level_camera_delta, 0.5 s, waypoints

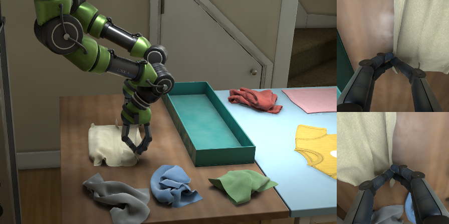R -69 746 1450, 5 100 1, 100 -5 8, 0, tips 0 -7 146, 12 4 147, -12 6 147. L -79 745 1661, 6 100 1, -99 6 -8, 0, tips 0 5 147, 12 -7 147, -12 -6 147. Base. Camera 788, 1 39 92, 100 -4 0

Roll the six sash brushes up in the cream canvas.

R489478498501500494500t500516492i500488494m500488494 L489477499501500494500t500483491i500513494m500511495 B500500500
